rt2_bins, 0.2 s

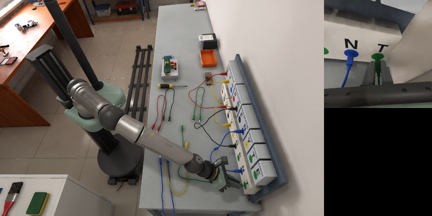R 900 15 900, 81 24 -54, 47 -81 34, 11. Base. Camera 809 -284 1710, -39 48 -79, 84 53 -10

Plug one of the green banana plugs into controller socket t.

0 132 130 128 128 128 128 255 128 128 128
